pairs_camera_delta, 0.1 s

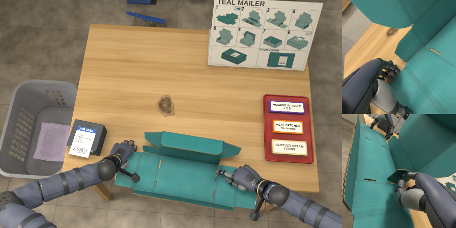R 239 255 1362, -17 24 96, -73 -69 5, 0, tips 33 78 94, 28 110 121, 5 41 64, -10 37 59, -22 37 55. L -165 180 1414, 1 39 92, -37 85 -36, 86, tips 13 7 123, 21 -94 125, 4 -93 125, -12 -89 122, -27 -88 110. Base. Camera 2124, -1 -39 -92

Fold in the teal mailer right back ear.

R: position x=-17 y=+4 z=+2 rotation rx=-1.0 ry=+3.1 rz=+4.7 thumb thumb_x=+0 thumb_y=+0 thumb_z=+0 index index_x=+2 index_y=+1 index_z=+0 middle middle_x=+0 middle_y=+0 middle_z=+0 ring ring_x=+0 ring_y=+0 ring_z=+0 little little_x=+0 little_y=+1 little_z=+0 | L: position x=-3 y=+6 z=+12 rotation rx=+1.0 ry=+0.3 rz=-0.3 grip=-15 thumb thumb_x=+3 thumb_y=-7 thumb_z=+1 index index_x=+0 index_y=+1 index_z=+0 middle middle_x=+0 middle_y=+1 middle_z=+0 ring ring_x=+0 ring_y=+0 ring_z=+0 little little_x=-1 little_y=-2 little_z=-1 | base forward=+0 left=+0 turn_left=+0.0
